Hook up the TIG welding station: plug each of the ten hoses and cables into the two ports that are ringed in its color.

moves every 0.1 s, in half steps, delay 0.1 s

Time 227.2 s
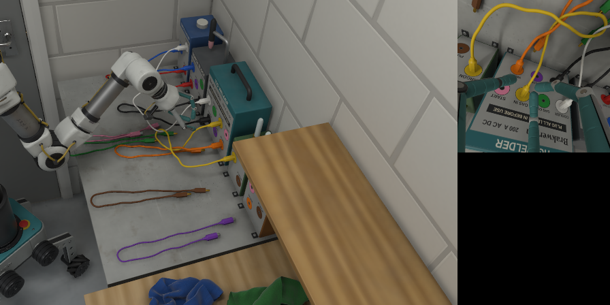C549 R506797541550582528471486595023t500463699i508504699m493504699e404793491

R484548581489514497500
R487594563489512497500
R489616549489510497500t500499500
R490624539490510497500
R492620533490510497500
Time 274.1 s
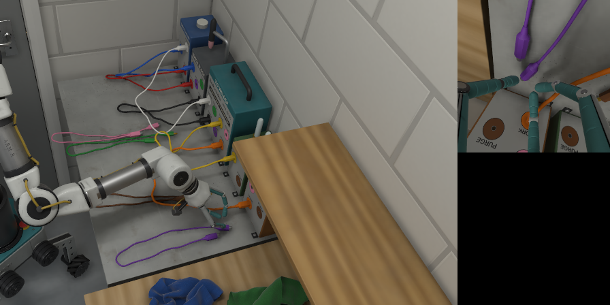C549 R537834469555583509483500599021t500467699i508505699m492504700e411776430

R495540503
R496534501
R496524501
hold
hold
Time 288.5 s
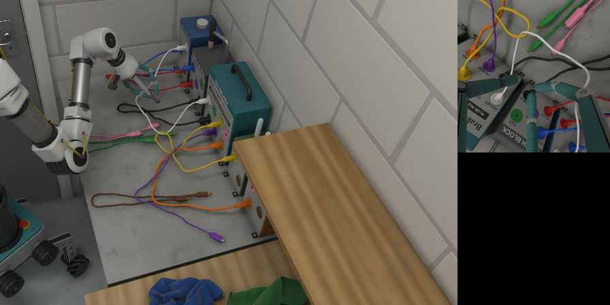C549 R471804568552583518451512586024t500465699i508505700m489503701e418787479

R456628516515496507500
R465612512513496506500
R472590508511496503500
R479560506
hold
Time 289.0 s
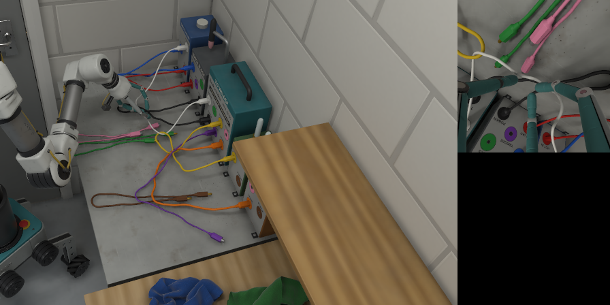C549 R463827572549583527449503586024t500465699i507505700m489503701e408791469

R494512500502500501500
hold
R498498499
hold
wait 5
R499516498
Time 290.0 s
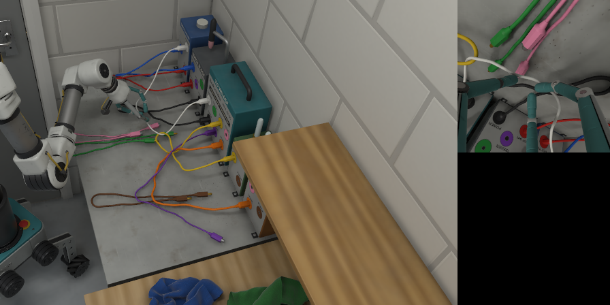C549 R462829572548583528448501586024t500465699i507505700m489503701e406792467

R501532498502500501500e486504490
R505544497502502501500e487504488
R513542498e492502491
R521530498
R530516498
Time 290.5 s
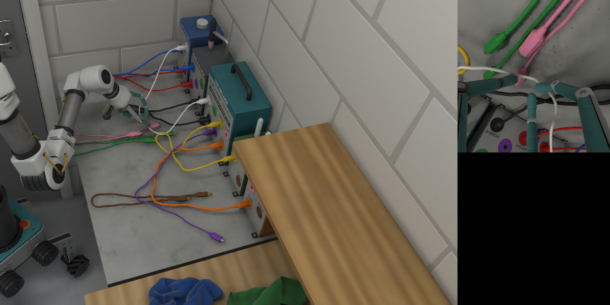C549 R464836572548583528449500586024t500465699i507504699m489503701e405792466

R527510500
R521510498t500499500
R511518499
R504524499
R500522500
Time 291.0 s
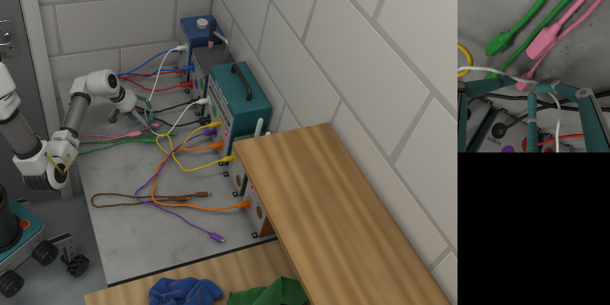C549 R469839572548583528449500586024t500464699i506505699m489503701e406792466

hold
Rt500501500
hold
Rt500502500
Rt500503500
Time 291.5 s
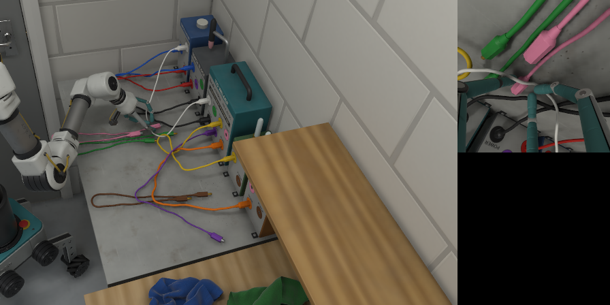C549 R469841572548583528449500586023t500464699i504505698m489503701e406792466

hold
R501502498499502504500t500503500
R506500500494506513500
R512500502490510520500
R515500505486512525500t500500501
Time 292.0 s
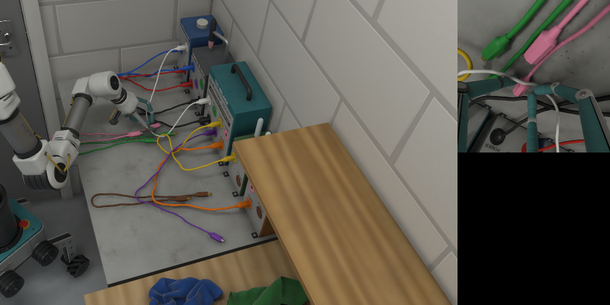C549 R469841572545586525451500587022t500466700i504505698m489504701e407792469

R513500504487510523500t500498500
Rt500497499
Rt500497499
Rt500499500
Rt500501500
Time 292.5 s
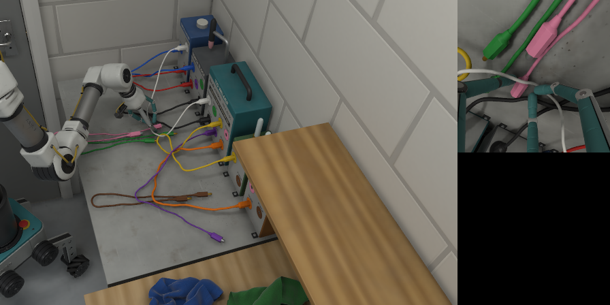C549 R470842572537591519455500589024t500462699i503505698m490504701e410791475

Rt500502500
R498498499500500500500
Rt500503500
Rt500504500
Rt500505500
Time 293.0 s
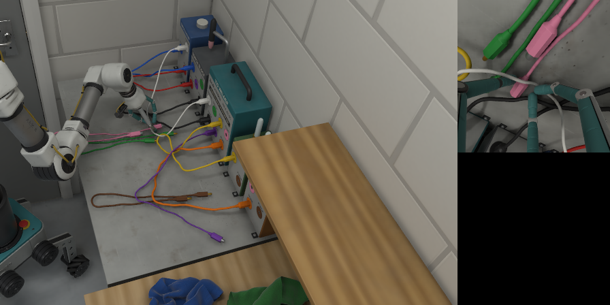C549 R470842572537591519455499589023t500464699i504505698m490504701e410791476

hold
Rt500502500
Rt500499500
R498500499t500497500
R500500500498500499500t500496500
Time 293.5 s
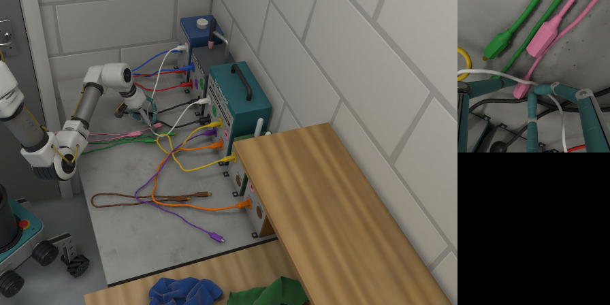C549 R470841572537591519455499589022t500466700i504505698m489503701e410791476

hold
Rt500499500
Rt500501500
Rt500502500
hold
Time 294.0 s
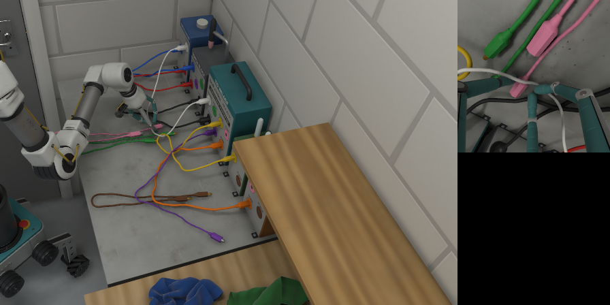C549 R471841572537591518455500589024t500463700i504505698m489503701e411791476

Rt500502500
Rt500502499i503499501
Rt500503499
hold
hold
